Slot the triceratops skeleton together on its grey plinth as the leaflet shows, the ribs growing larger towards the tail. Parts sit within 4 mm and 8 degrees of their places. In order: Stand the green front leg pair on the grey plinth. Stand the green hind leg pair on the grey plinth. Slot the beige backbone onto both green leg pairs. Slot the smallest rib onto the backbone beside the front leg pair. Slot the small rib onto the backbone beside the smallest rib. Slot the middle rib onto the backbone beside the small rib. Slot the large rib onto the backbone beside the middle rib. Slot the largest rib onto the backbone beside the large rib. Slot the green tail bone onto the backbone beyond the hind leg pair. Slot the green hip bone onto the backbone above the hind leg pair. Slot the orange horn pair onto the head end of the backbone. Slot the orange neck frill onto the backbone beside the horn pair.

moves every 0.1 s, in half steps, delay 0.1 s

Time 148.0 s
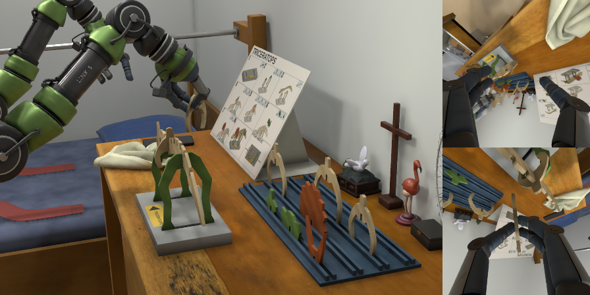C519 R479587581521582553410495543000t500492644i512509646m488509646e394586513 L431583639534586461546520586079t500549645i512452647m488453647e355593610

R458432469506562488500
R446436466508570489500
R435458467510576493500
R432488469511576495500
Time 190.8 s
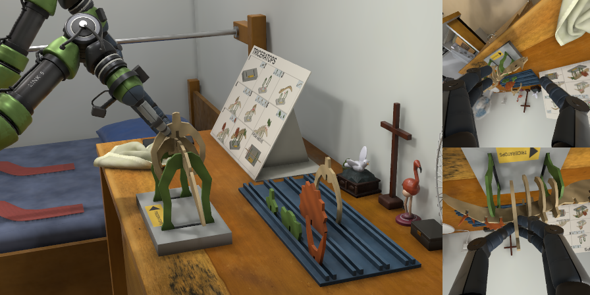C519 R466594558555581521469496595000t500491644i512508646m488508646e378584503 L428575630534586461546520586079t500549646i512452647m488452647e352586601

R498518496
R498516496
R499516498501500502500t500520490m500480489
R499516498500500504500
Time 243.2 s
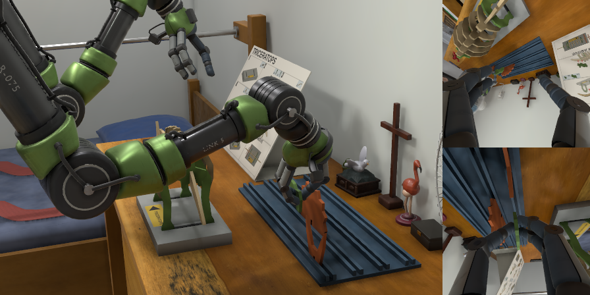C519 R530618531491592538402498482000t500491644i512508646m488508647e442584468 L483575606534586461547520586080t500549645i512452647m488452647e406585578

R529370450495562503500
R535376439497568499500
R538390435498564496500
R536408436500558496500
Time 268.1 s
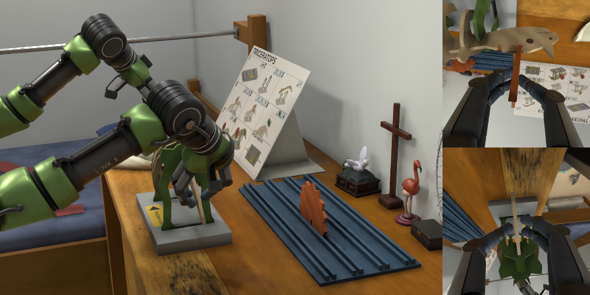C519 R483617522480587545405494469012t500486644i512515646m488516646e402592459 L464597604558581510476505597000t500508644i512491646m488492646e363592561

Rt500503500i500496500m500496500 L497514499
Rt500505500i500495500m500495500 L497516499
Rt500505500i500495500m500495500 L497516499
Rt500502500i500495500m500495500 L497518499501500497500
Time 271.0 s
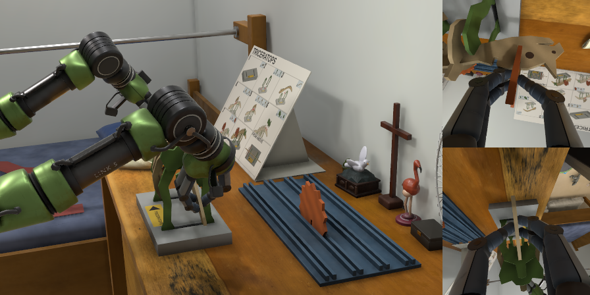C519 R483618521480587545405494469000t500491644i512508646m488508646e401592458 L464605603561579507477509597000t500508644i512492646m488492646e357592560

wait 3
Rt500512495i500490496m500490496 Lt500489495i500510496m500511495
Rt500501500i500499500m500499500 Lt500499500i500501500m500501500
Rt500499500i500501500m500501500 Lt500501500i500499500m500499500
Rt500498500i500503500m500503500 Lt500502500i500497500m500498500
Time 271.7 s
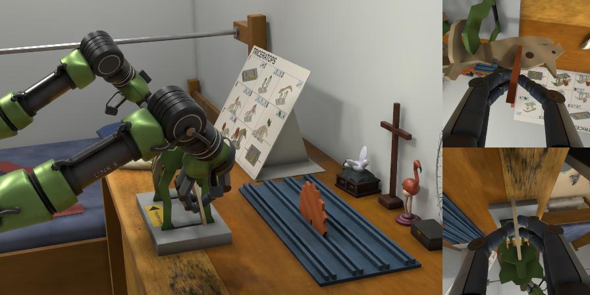C519 R483618521480587545405494469003t500489645i512509647m488510646e401592458 L464605603561579507477509597003t500510645i512491646m488490647e357592560

R497500499t500497499i500504499m500504499 Lt500503499i500496499m500497499
Rt500492500i500509500m500508500 Lt500503500i500496500m500497500
Rt500491500 Lt500503500i500496501m500497500
Rt500494501 Lt500501500i500496501
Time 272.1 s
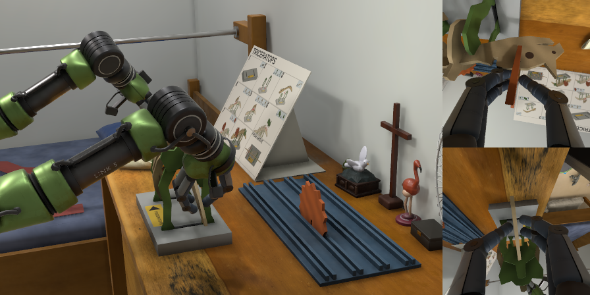C519 R483618521480587545405494469014t500484645i512515646m488515646e401592458 L464605603561579507477509597008t500513645i512489645m488487646e357592560

Rm500503500 Li500495501
hold
R499490498m500501500 L499492498i500495501
R499474498 L499476498
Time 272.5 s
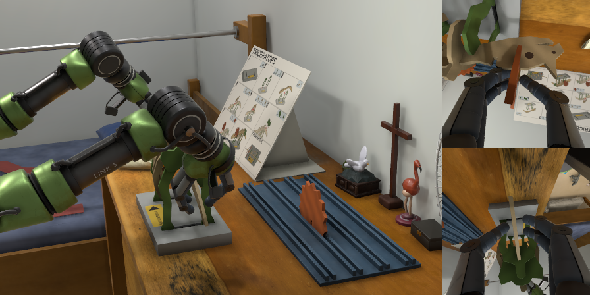C519 R483618521480587545405494469022t500480646i512519647m488519646e401592458 L464605603561579507477509597010t500514645i512487646m488486646e357592560

R500458496500502500500 L499460498
R503444492500504500500 L497448499t500501500i500499500
R512436474501514502500 L499440498t500504500i500498500m500496500
R527428445500526504500 L500428496500502500500t500505501
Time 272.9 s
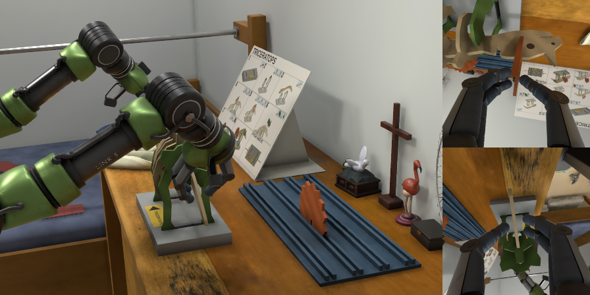C519 R484611520480587546405494470022t500480646i512519647m488519646e402592459 L464599603561579507477509597012t500514645i512484646m488486646e359592560

R541426416499540507500t500492500i500508500m500508501 L515426484501514502500
R553424394498550510500t500483500i500517500m500517501 L540428463504534503500
R559424383498554510500t500477500i500523500m500524500 L568450443504554505500
R560422376498556510500t500479500i500522500m500522500 L595482430504568505500
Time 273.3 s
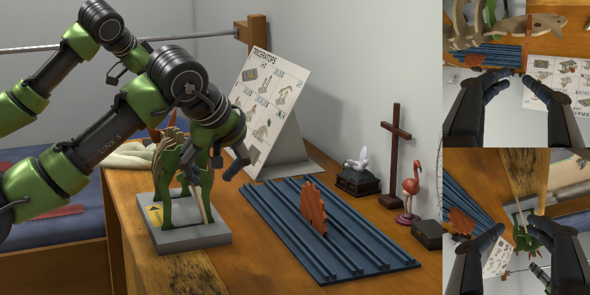C519 R491599506488586549401490493044t500468646i512530647m488530647e407591459 L468587599560580501488508599019t500519645i512482646m488482646e367592563

R558422376498556510500 L610514425504574505500
R558422376498554510500 L617536421504574505500
R554424381500552509500 L619548420504572503500
R549430390500550509500 L621556419504570503500
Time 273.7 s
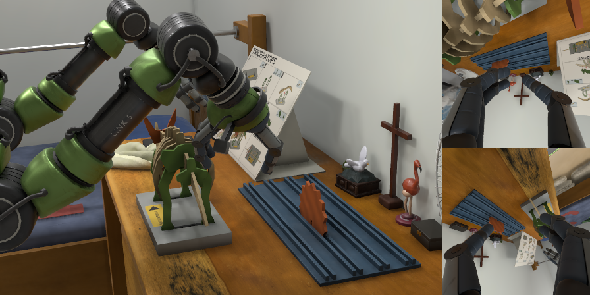C519 R503584483501586551406483529079t500452646i512547647m488547647e420589457 L489591584551583476535506594020t500519645i512482646m488482646e383590566

R540440408501542506500 L620558418501568502500
R530454428500532504500 L618558419500566500500
R518470454499520503500 L617558417500564500500
R507484477 L617556417501562497500
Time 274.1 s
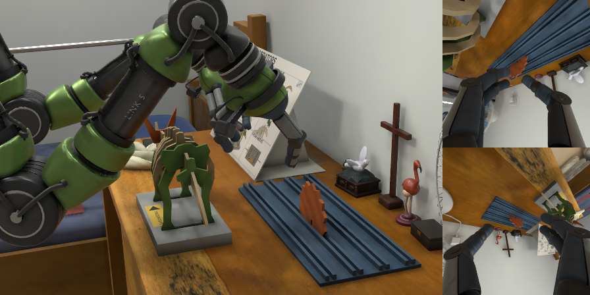C519 R510576470508586551414480547079t500451646i512548647m488547647e428586454 L507599572539584461565506576020t500519646i512482646m488482646e394588567

L617552417503562496500
L615548416505560496500
L605544423506554495500
L588540433509546496500
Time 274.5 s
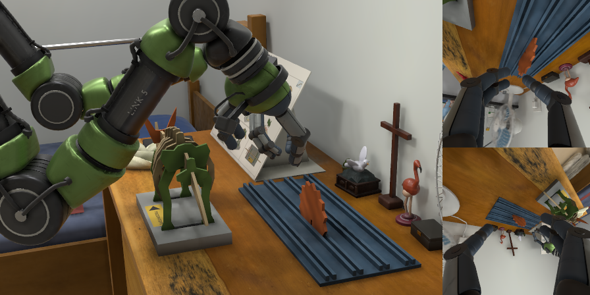C519 R510575468509586550415480549079t500451646i512548647m488547647e430585453 L527608557523584451588504548020t500519646i512482646m488482646e412580567

L564538449509536496500
L543536464507524497500
L524532480504514498500
hold
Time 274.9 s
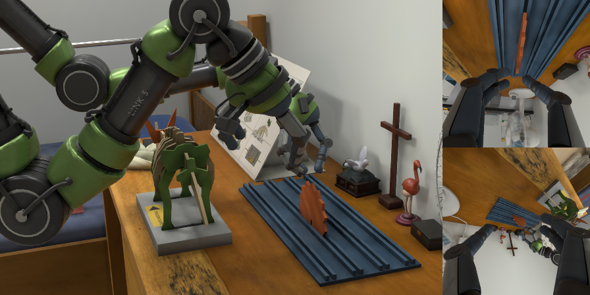C519 R510575468509586550415480549079t500451646i512548647m488547647e430585453 L539615548514586451596501528020t500519646i512482646m488482646e427569566

hold
hold
hold
hold
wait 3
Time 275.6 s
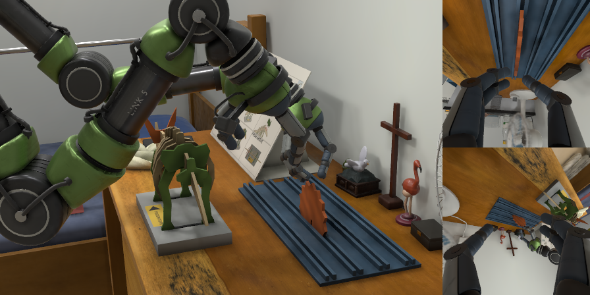C519 R510575468509586550415480549079t500451646i512548647m488547647e430585453 L539617548513586451596501528020t500519646i512482646m488482646e428569566

hold
R495498504 L496498502
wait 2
L496498502
hold
L496498502
hold
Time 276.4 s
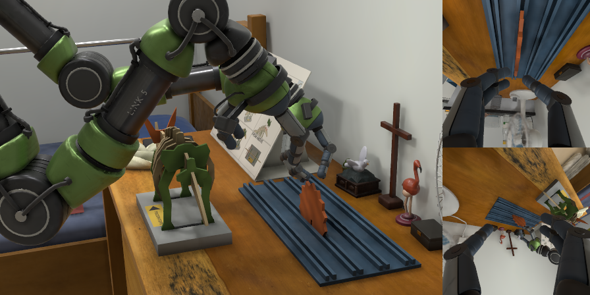C519 R510575469509586550415480549079t500451646i512548647m488547647e430586453 L539617548513586451596501528020t500519646i512482646m488482646e428569566

L496504502502500499500
L497516499501502497500
L497528499t500498500i500501500m500501500
L497536499t500493498i500504499m500505499
L498538501t500498500i500501500m500501500
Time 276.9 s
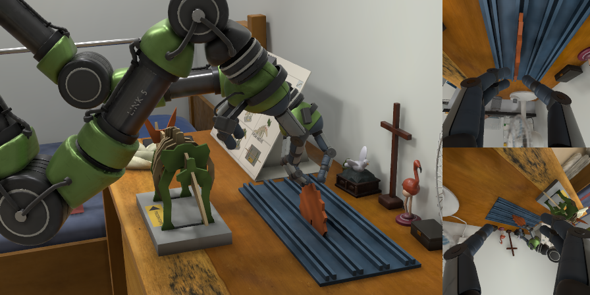C519 R510575469509586550415480549079t500451646i512548647m488547647e430586453 L539620548514586452596500527018t500518645i512482646m488483646e427569566

L498536501t500493498i500505499m500505499
L496528502502500499500t500501501i500502501m500501501
L496516502t500497499i500503499m500503499
Lt500503501i500500501m500499500
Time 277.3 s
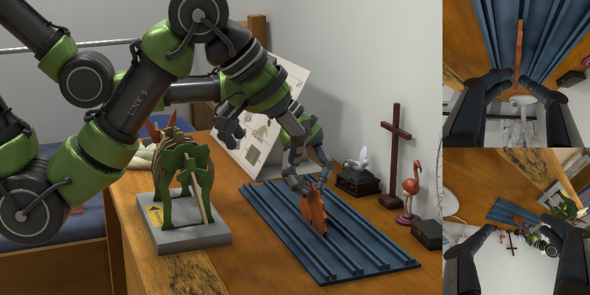C519 R510575469509586550415480549079t500451646i512548647m488547647e430586453 L539626548514587452596499527010t500513645i512486646m488486646e428568566

hold
Lt500497501i500503501m500503501
Lt500496501i500505500m500503501
Lt500495500i500506499m500504500
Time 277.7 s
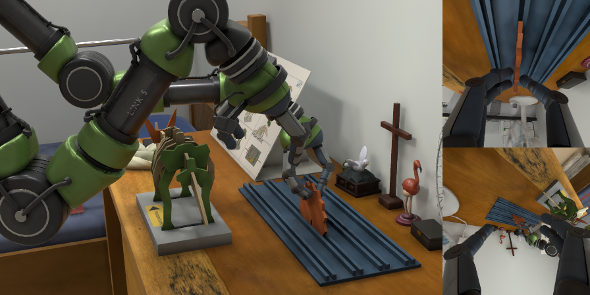C519 R510575469509586550415480549079t500451646i512548647m488547647e430586453 L539626548514587452596499527008t500513645i512487647m488487647e428568566

Lt500495500i500506500m500505500
Lt500499500i500501500m500505500
Lt500498499i500502499m500501499
Lt500492496i500506497m500504498
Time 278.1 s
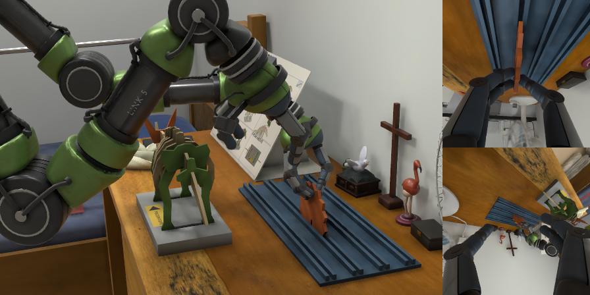C519 R510575469509586550415480549079t500451646i512548647m488547647e430585453 L539626548514587452596499527003t500511646i512490647m488491647e428568566

Lt500486493i500510495m500508496
Lt500483492i500513494m500512495
hold
Lt500485493
hold
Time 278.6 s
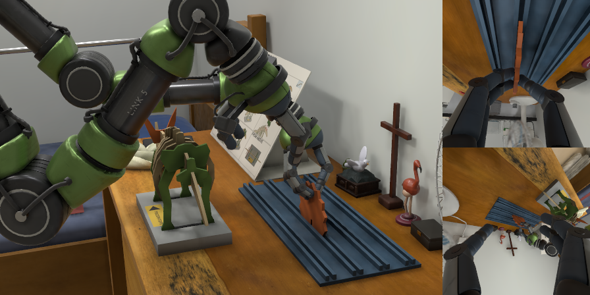C519 R510575469509586550415480549079t500451646i512548647m488547647e430586453 L539626548514587452596499527001t500509645i512491646m488491646e428568566

hold
R493506512499496498500t500507500i500492500m500493500 L497482499
R487516528499488498500t500511500i500489500m500489500 L495464503500498500500
R476530552500478496500t500511500i500489500m500489500 L486442511496490502500
R467540569499470494500t500511500i500488500m500488500 L470430526495480503500
R456550588500460491500t500512500i500488500m500488500 L445422547493466503500
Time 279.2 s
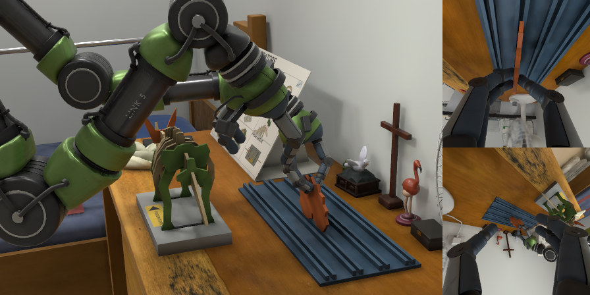C519 R509578473507586550412481544061t500461646i512538647m488539647e427586455 L539622549514587452596500528001t500508645i512491646m488491646e427570566

R448556600500456491500t500513499i500488499m500487499 L419420566495452507500
R443562607500452491500t500504499i500497499m500496499 L400422579497444508500
R442564610502452490500t500512496i500490497m500490497 L392426585502440508500
R442566610501450488500t500502500i500498500m500499500 L387430583505438506500
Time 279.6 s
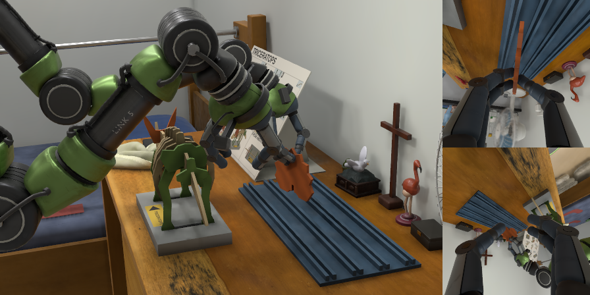C519 R501587488499586551403486522035t500474645i512526646m488526647e417590458 L528609558523586454586503550001t500508645i512491646m488491646e415578567

R443564607501450488500t500509498i500493499m500493499 L384432582507436505500
R446562604502452490500t500499501i500500501m500500501 L383432579506434504500
R451560597502454490500t500505499i500496499m500496499 L378432574505434502500
R459554582503462492500t500513495i500490497m500489497 L376432569504434500500
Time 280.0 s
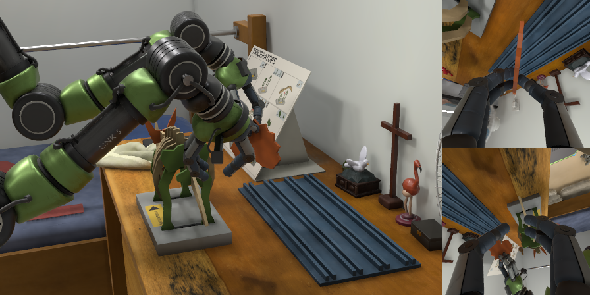C519 R491598507489587549401492492023t500480644i512521645m488521646e407591459 L509597572536588468562503578001t500508645i512491646m488491646e401585567

R467548565503468492500t500497501i500501501m500501501 L371434564503434501500
R475540545502478495500 L369438559502432499500
R483534530503484496500 L365442552499430498500
R490522516i500502501 L366454545497430495500
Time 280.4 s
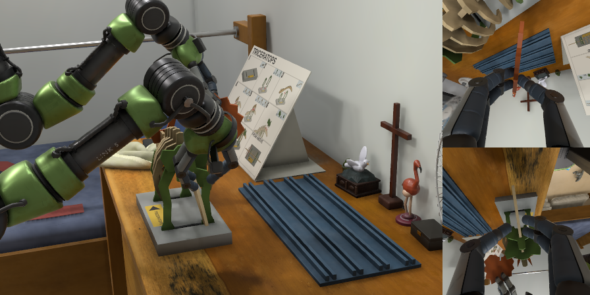C519 R485607519483587547404496472021t500481644i512519646m488519646e403592459 L488586584546588485527502596001t500508645i512491646m488491646e390589566

Rt500499501 L372468538495432494500
L393496527495442494500t500486493i500513494m500513494
L418520519496454495500
L450538511497470499500
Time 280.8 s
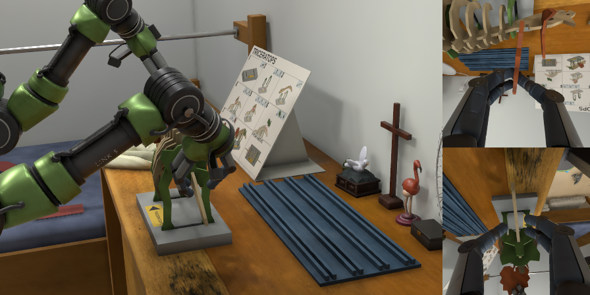C519 R484610521482586547405497469027t500477646i512521647m488521647e403592459 L467580591552585502489504599001t500508645i512491646m488491646e378591564

L474544506
R500500500 L490532503
hold
hold
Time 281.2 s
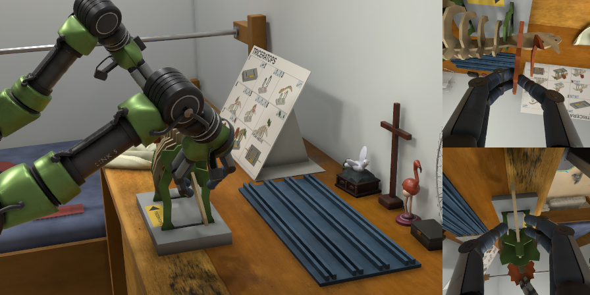C519 R484610521482586547405497469027t500477646i512521647m488521647e403592459 L461586593552585508476506597000t500508645i512491646m488491646e369592563

hold
L497500499
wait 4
R499498498 L499498498
hold
R498500496
L499500498
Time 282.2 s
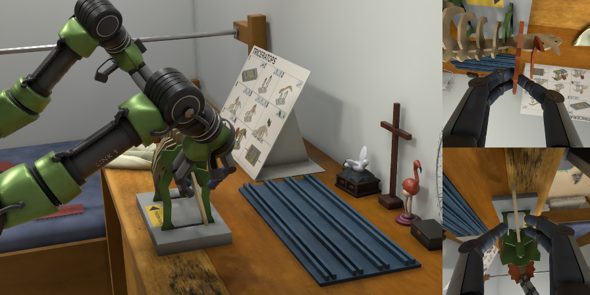C519 R484610521482586547405497469027t500477646i512521647m488521647e403592459 L461587593552585508476505597000t500508645i512491646m488491646e369592563

hold
R497498499
hold
R497506499t500503499i500498499m500498499 L497500499500498500500
R496522500498500501500t500511496i500492497m500492497 L497502499
R495536498t500503499i500498499m500498499 L499504498500496500500
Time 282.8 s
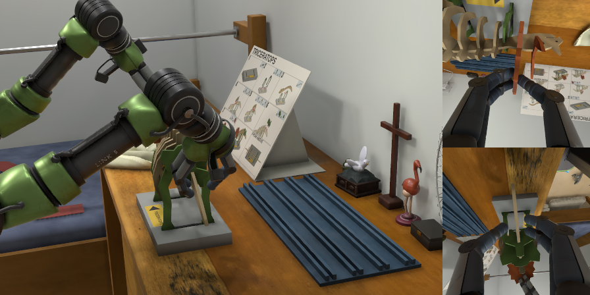C519 R484610521482586547405497469026t500478646i512521647m488521646e403592459 L461587593551585508475505597000t500508645i512491646m488491646e369592563

R495544498t500510497i500492498m500492498 Lt500487494
R497536499t500499502i500500502m500501502 L499506498
R497522499t500500502i500499502m500499502 L497508499
Rt500500503i500499502m500499502 L497512499
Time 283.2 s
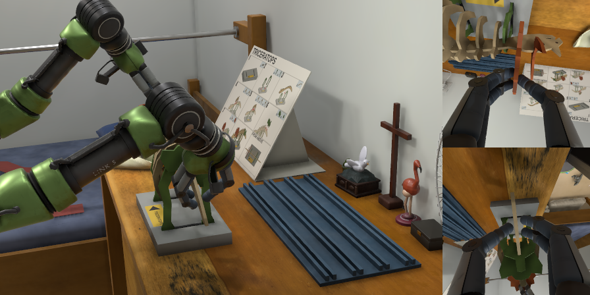C519 R484617521481587546405496469011t500487643i512515645m488515645e401592458 L461588593551585509474505596001t500508645i512491646m488491646e369592563

R497502499t500503501i500496500m500496500 L497514499
Rt500505500i500495500m500495500 L497516499
Rt500506500i500495500m500495500 L497518499
Rt500506500i500495500m500495500 L497518499
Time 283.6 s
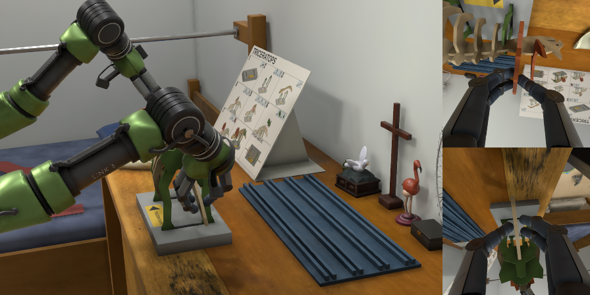C519 R484618521481587546405496469008t500488646i512513647m488513647e400592458 L461591593551585509474505596000t500508645i512491646m488491646e367592562

Rt500501500i500495500m500495500 L497520499
Rt500506497i500495498m500496498 L498520501
Rt500516492i500489495m500489495 L498520501
Rt500525486i500482491m500483491 L500520500
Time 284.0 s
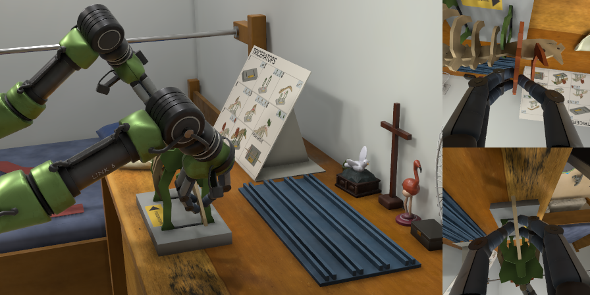C519 R484618521481587546405496469002t500490646i512509647m488509647e400592458 L461594593551585509474505596000t500508645i512491646m488491646e365592562

Rt500526484i500481489m500481490 L500516500
Rt500525485i500480490 L497512499
Ri500480490
Rm500480490
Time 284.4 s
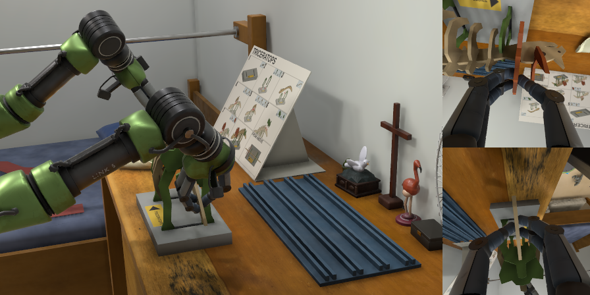C519 R484618521481587546405496469000t500492645i512509646m488509646e400592458 L461596593551585509474505596000t500508645i512491646m488491646e364592562

L497500499
hold
hold
hold
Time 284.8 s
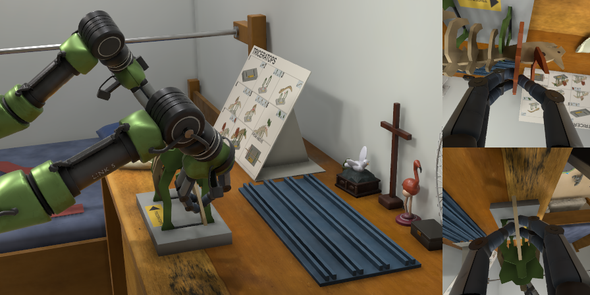C519 R484618521481587546405496469000t500492645i512509646m488509646e400592458 L461596593551585509474505596000t500508645i512491646m488491646e363592562

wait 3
Rt500513494i500489496m500490496 Lt500494497i500507497m500507497
Rt500501500i500499500m500499500 Lt500501500i500501500m500501500
Rt500499500i500501500m500501500 Lt500501500i500498500m500498500
R498500501t500498500i500503500m500502500 Lt500502500i500497500m500497500
Rt500497499i500503499m500503499 Lt500503500i500496500m500496500
Rt500492499i500508499m500508499 Lt500505500i500496500m500496500
Rt500491500i500507500m500508500
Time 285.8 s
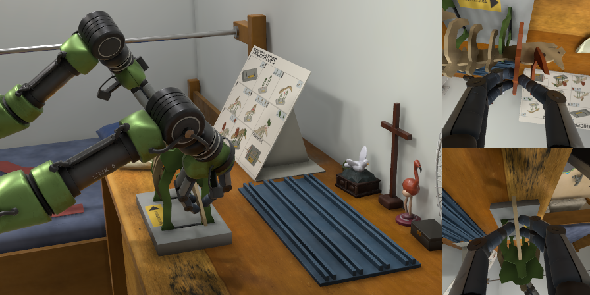C519 R484618521481587546405496469006t500489645i512512647m488512647e400592458 L461597593551585509474505596007t500512645i512488647m488488646e363592562

Rm500505500
hold
Rm500501500
R497490499 L497490499
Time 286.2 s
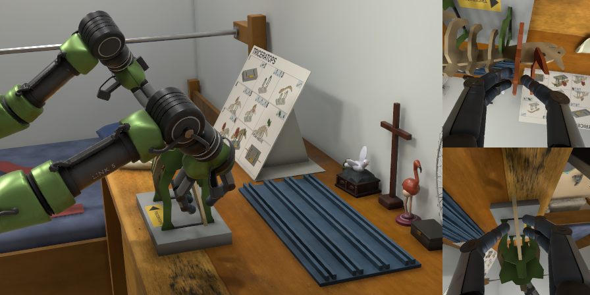C519 R484618521481587546405496469021t500480645i512519647m488518646e400592458 L461597593551585509474505596014t500516645i512485647m488485646e363592562

R497474499 L497478499
R500458496 L497462499
R503444492500502500500 L499452498
R511436472499512503500 L501444502498508501500
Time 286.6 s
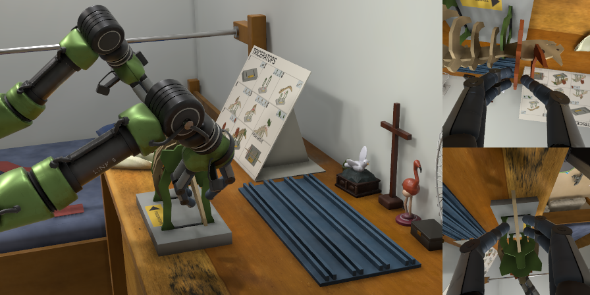C519 R484614521482587546405496469022t500480645i512519647m488519646e401592458 L461593593551585509474505596014t500516645i512485647m488485646e365592562

R524430444499526507500 L501442506495520503500
R541428414500540509500 L506442517493536503500
R550426392499550512500 L515448531491552504500
R555426380499554512500t500491500i500509500m500509500 L525456548488564503500t500509500i500491500m500491500
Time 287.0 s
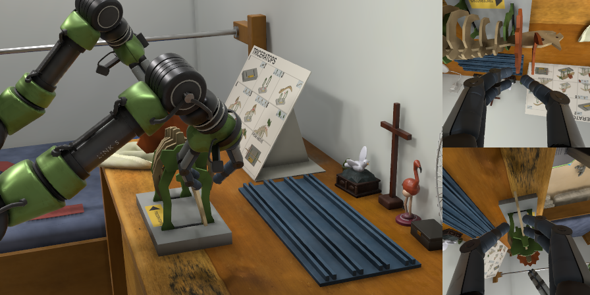C519 R489602511486586549401493485022t500480645i512519647m488519646e405592459 L462583594550586500487508599014t500516645i512485647m488485646e372592563

R558422376499556512500t500482500i500517500m500517500 L533462564488570503500t500517500i500483500m500483500
R559420378499556512500t500476500i500524500m500524500 L535468572487568502500t500524500i500476500m500476500
R557420379498556510500t500479500i500522500m500521500 L531474569490562503500t500525500i500474500m500474500
R554422383498554510500m500514500 L525480557490550503500
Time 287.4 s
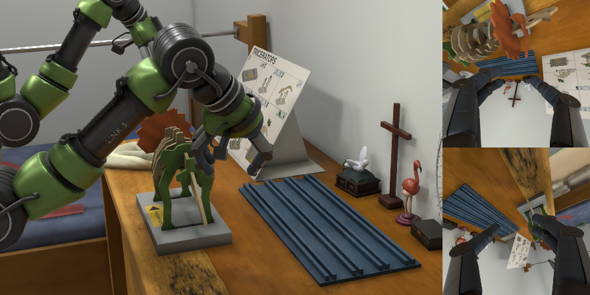C519 R499589491497585552402486517061t500460646i512538647m488538647e413590458 L468577604543586474525516595052t500536646i512466647m488466647e385590572

R549428390498550510500 L516484539494538501500
R539440406500542509500 L507486523496524502500
R529454426501534506500
R517470452500522504500 L499496503500504500500
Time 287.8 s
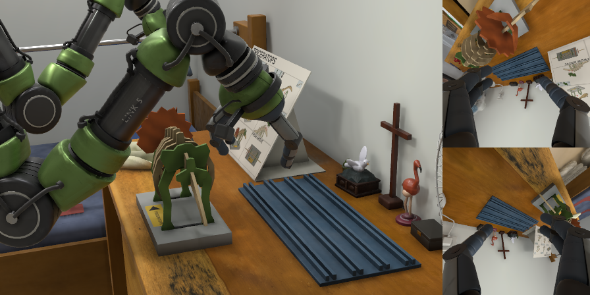C519 R508578473506586551412481543079t500451645i512548647m488547647e426587455 L470575611535586462545520587079t500549645i512452647m488452647e393586581

R508484474
hold
R499498498
R498500501499500498500
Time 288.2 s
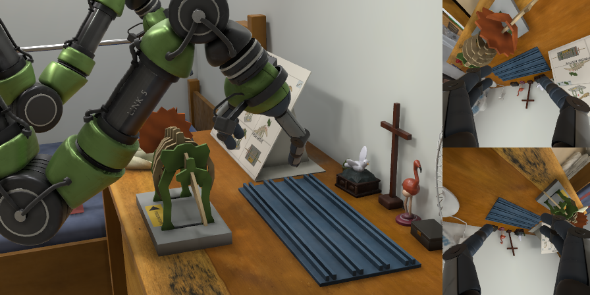C519 R510575468509586550416480550080t500451645i512548647m488548647e430585453 L471575611535586462546520587079t500549645i512452647m488452647e394586582

L497498499
hold
R497498499
hold
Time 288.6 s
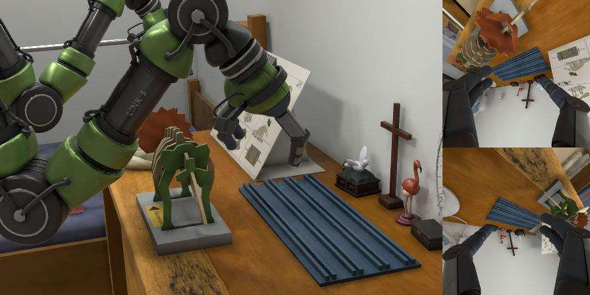C519 R510575469509586550415480550080t500451645i512548647m488548647e430586453 L471575611535586462546520587079t500549645i512452647m488452647e394586582

hold
hold
hold
hold
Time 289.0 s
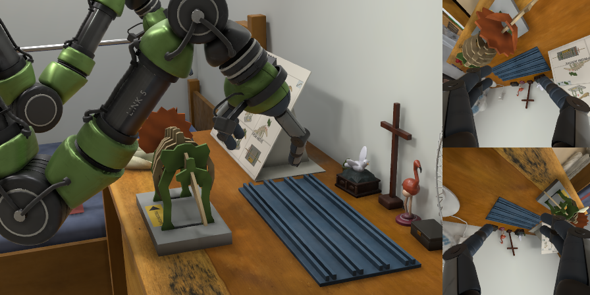C519 R510575469509586550415480550080t500451645i512548647m488548647e430586453 L471575611535586462546520587079t500549645i512452647m488452647e394586582

hold
hold
hold
hold
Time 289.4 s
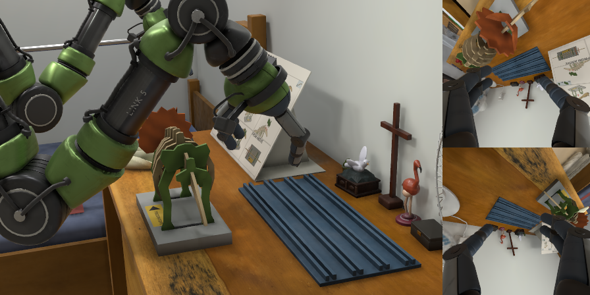C519 R510575469509586550415480550080t500451645i512548647m488548647e430586453 L471575611535586462546520587079t500549645i512452647m488452647e394586582

done
